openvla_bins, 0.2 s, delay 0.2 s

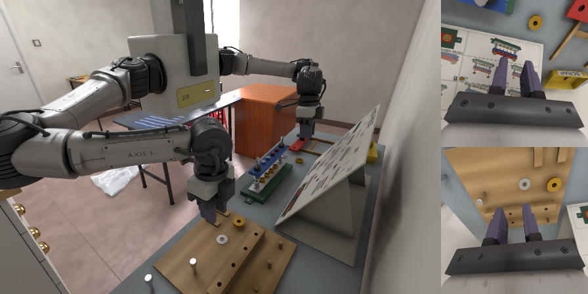R -15 140 467, 3 89 46, 61 -38 70, 26. L 310 -51 749, 13 91 40, 58 -40 71, 23. Base. Camera 472, -4 -88 -47

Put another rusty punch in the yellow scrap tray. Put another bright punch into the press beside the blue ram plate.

117 152 121 128 128 128 72 94 135 117 131 128 134 64 128 128 128
